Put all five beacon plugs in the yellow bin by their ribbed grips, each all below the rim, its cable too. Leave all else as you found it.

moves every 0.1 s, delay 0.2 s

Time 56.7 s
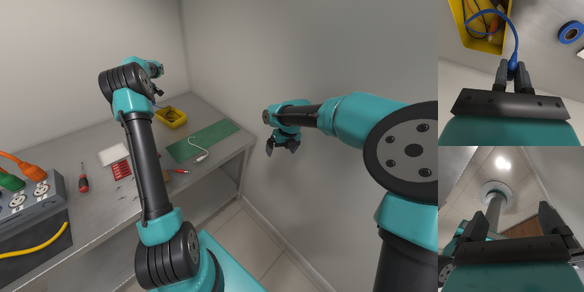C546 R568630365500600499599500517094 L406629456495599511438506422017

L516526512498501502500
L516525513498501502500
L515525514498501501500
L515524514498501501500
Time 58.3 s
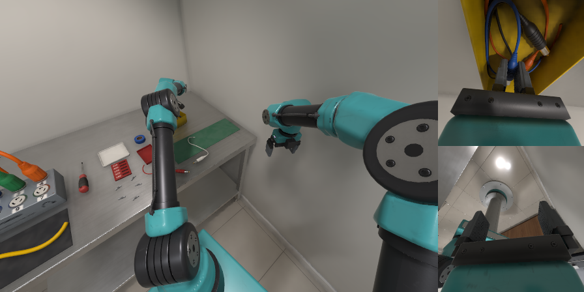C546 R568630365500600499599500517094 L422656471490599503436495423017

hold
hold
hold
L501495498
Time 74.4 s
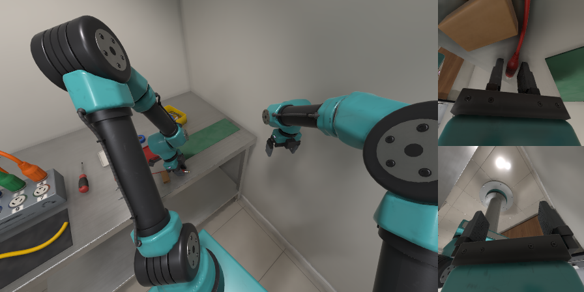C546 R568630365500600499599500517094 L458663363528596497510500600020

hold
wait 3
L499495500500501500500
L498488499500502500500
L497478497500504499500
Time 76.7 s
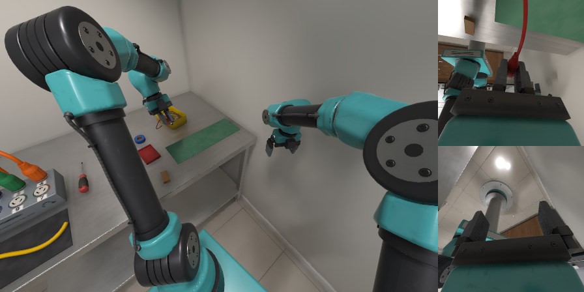C546 R568629365500600499599500517094 L445612400537590476574488566017

L494501549502514493500
L495502543502512494500
L495502536501509495500
L497502524501506497500
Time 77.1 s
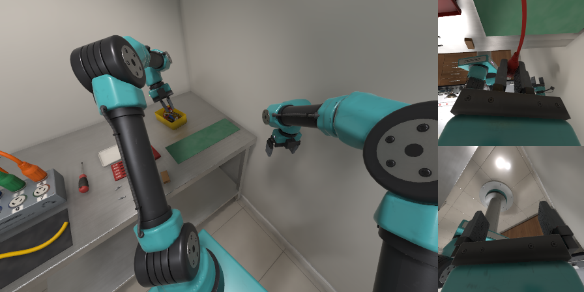C546 R568629365500600499599500517094 L443612422540587469585479549017

L498502515501504498500
L499501507
hold
hold
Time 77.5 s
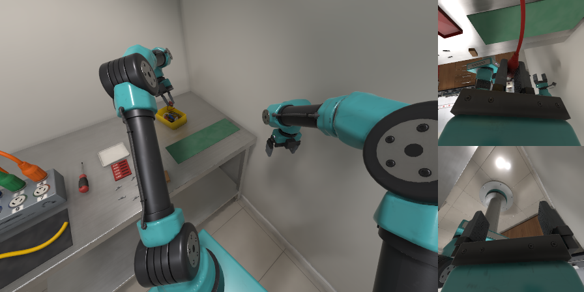C546 R568630365500600499599500517094 L441612431541585467587474541017

hold
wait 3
L500500500500501500500
L500501500
L500503500500499501500
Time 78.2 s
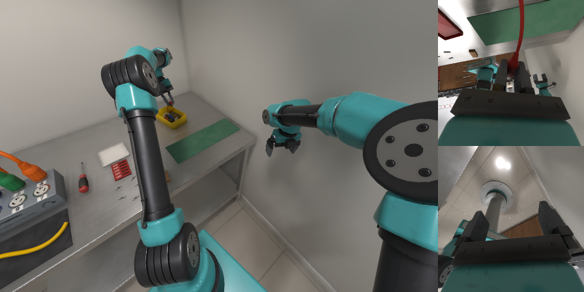C546 R568630365500600499599500517094 L441612431540585467588474541017

L500507500
L500513500499498503500
L500520502499497505500
L500526506499497506500
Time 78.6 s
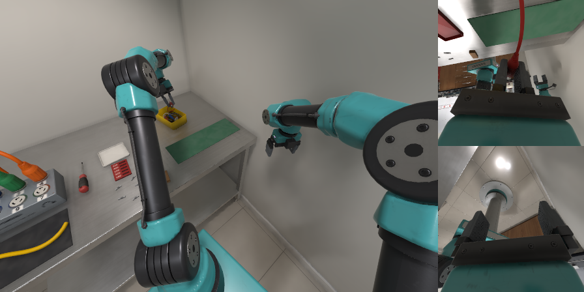C546 R568630365500600499599500517094 L441616431539586467587477543017

L499529511499497507500
L498531517500499508500
L496530520501501508500
L493529523502502507500
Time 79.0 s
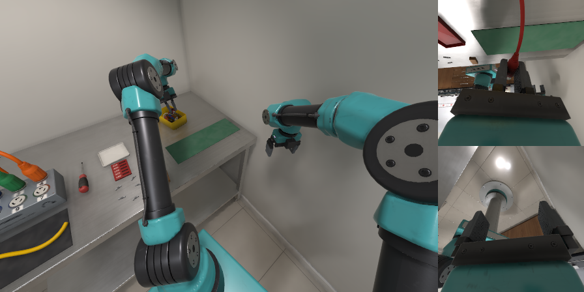C546 R568629365500600499599500517094 L441628436531589467588486546017

L489525524502504507500
L487524525503507506500
L486522524503510504500
L484521523503512504500
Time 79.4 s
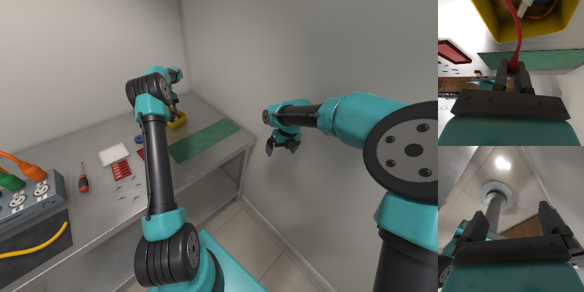C546 R568630365500600499599500517094 L436640446520593468592494540017

L483521522504514503500
L485519519504515502500
L486518517503516502500
L488516514503515502500
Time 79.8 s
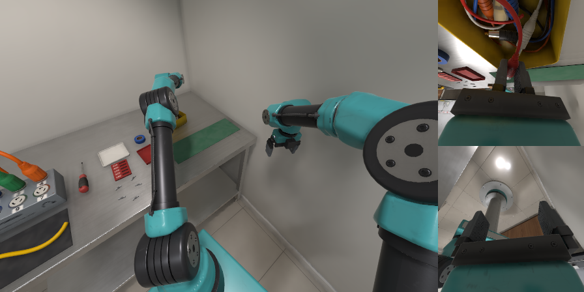C546 R568630365500600499599500517094 L429649456510595470598496520017

L491513511503512501500
L494509507502509501500
L497506504501506501500
hold
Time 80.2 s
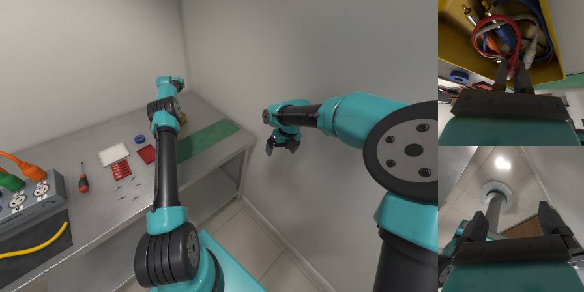C546 R568630365500600499599500517094 L425655460502596472600498501017

hold
L500500500500500500512
hold
hold
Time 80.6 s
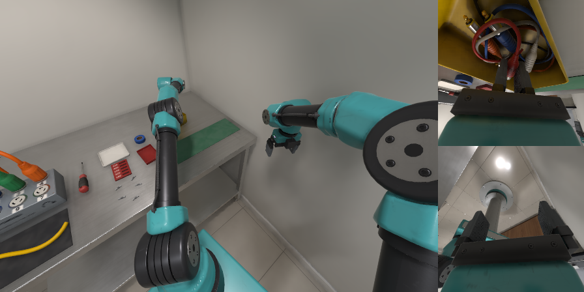C546 R568630365500600499599500517094 L425655461501596473600498499022

hold
hold
L500496500
L499491499
L499481497502499500500
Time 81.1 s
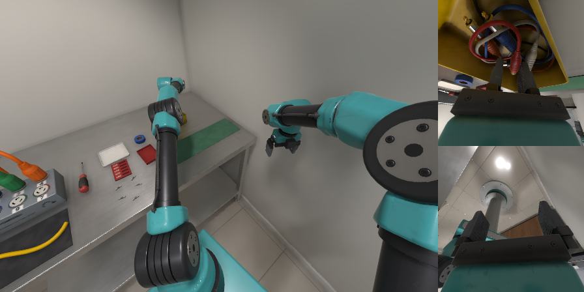C546 R568630365500600499599500517094 L425655461501596473600498499029

L498471495503499500540
L497461491505499500540
L496458486507498501540
L494454482509497501540
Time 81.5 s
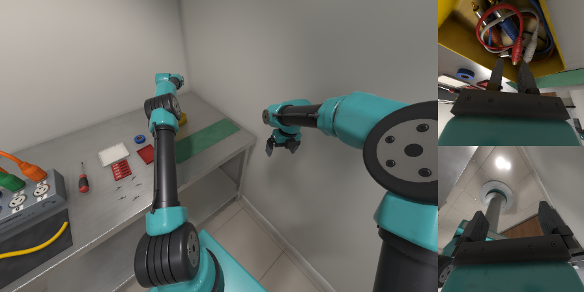C546 R568630365500600499599500517094 L424645459501597476600499500035

L494458480509497500540
L493459478509497500537
L494462478509497501500
L495467481507498501500
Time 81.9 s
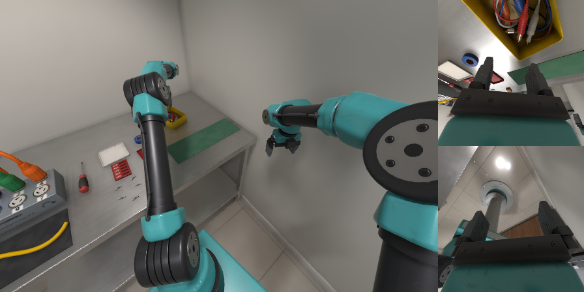C546 R568629365500600499599500517094 L422626451501599489600499504071

L495473484505498500500
L497484489503499500500
L498489493
hold
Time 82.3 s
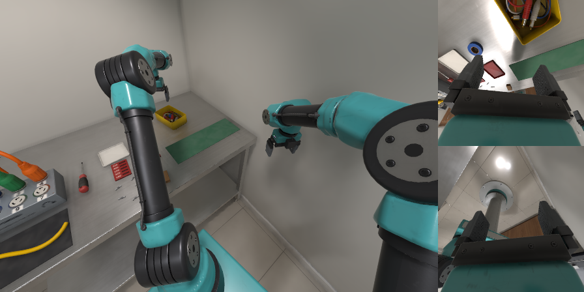C546 R568630365500600499599500517094 L420613443500600499600500508094

L499498499
L500500500500500500500
L500500500
hold
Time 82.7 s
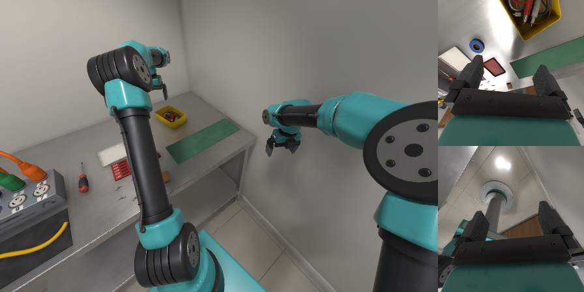C546 R568630365500600499599500517094 L419611442500600500600500507094

hold
hold
hold
hold
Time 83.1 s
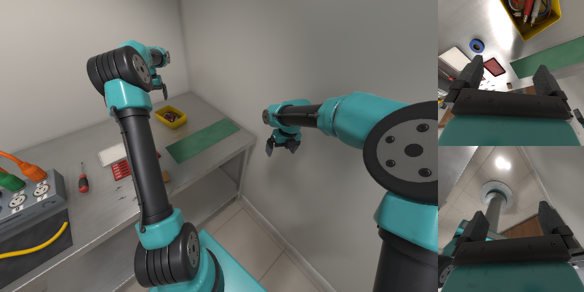C546 R568630365500600499599500517094 L419611442500600500600500507094

hold
hold
hold
hold
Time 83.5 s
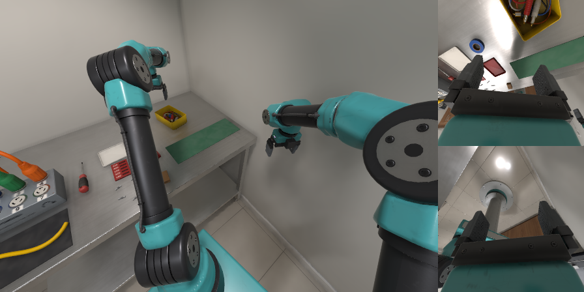C546 R568630365500600499599500517094 L419611442500600500600500507094

done
